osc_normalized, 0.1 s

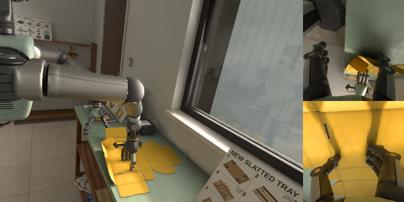R 556 -61 20, 1 1 -100, 11 99 1, 63, tips 0 -42 145, 23 42 146, 0 39 146, -23 41 146. L 456 223 75, -5 -44 -90, 99 10 -10, 126, tips 0 76 145, 23 -74 146, 0 -74 147, -23 -74 147. Base. Camera 145 -817 669, 52 80 -31, 85 -50 15

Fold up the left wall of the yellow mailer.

[0.000, 0.000, 0.000, 0.000, 0.000, 0.000, -0.11, 0.000, -0.007, 0.000, 0.000, 0.000, 0.000, 0.000, 0.000, 0.000, 0.000, 0.000, 0.000, -0.018, -0.109, 0.067, 0.074, -0.010, 0.003, -1.00, 0.000, 0.000, 0.000, 0.000, 0.000, 0.000, 0.000, 0.000, 0.000, 0.000, 0.000, 0.000, 0.000, 0.000, 0.000]
